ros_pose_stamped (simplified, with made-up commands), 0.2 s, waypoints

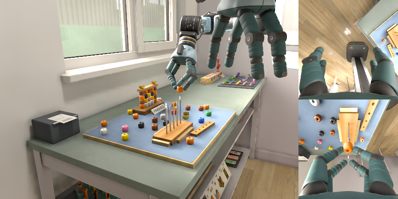R 416 -194 181, 34 33 -88, -70 71 0, 18, tips 19 -17 131, 19 17 131, -19 10 129, -19 -10 129. L 446 185 289, 0 0 -100, 0 -100 0, 112, tips 19 66 131, 19 -66 131, -19 -66 131, -19 66 131. Base. Camera 684 526 337, -21 -94 -26, -97 23 -4
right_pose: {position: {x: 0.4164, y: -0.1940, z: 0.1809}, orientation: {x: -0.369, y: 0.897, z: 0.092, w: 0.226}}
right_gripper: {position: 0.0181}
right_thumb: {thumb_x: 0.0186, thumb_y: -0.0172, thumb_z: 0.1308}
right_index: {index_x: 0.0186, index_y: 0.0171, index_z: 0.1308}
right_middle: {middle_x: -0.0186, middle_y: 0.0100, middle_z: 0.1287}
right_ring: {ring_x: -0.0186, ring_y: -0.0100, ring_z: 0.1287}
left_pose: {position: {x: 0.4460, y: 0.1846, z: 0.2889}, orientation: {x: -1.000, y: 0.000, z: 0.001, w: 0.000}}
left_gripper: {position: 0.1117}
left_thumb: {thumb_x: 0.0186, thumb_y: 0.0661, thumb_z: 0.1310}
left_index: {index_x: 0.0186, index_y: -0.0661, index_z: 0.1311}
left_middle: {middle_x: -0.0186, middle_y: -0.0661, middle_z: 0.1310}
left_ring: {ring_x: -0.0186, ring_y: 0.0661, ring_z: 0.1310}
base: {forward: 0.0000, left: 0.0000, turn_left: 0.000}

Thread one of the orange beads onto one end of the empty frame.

right_pose: {position: {x: 0.4172, y: -0.1926, z: 0.1739}, orientation: {x: -0.369, y: 0.897, z: 0.093, w: 0.225}}
right_gripper: {position: 0.0032}
right_thumb: {thumb_x: 0.0186, thumb_y: -0.0121, thumb_z: 0.1291}
right_index: {index_x: 0.0186, index_y: 0.0102, index_z: 0.1280}
right_middle: {middle_x: -0.0186, middle_y: 0.0093, middle_z: 0.1286}
right_ring: {ring_x: -0.0186, ring_y: -0.0093, ring_z: 0.1286}
left_pose: {position: {x: 0.4461, y: 0.1848, z: 0.2889}, orientation: {x: -1.000, y: 0.000, z: 0.000, w: 0.000}}
